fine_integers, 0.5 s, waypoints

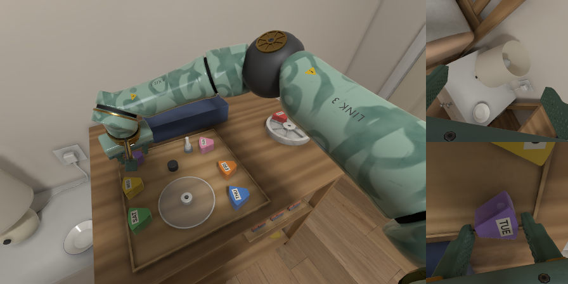R 638 21 836, 38 7 -92, -19 98 0, 56. L 399 460 1166, 70 29 -66, 65 -63 42, 110. Base. Head -25 43. Camera 212 -35 1224, 66 -31 -68, -42 -91 0
63830,2081,83552,-2563,27331,480,5599,39937,45966,116553,24612,13093,12589,11000,0,0,0,-4367,7491

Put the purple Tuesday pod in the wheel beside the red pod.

63818,2064,83529,-2561,27332,487,4666,39924,45962,116561,24611,13091,12606,11000,10,34,0,-4362,7490
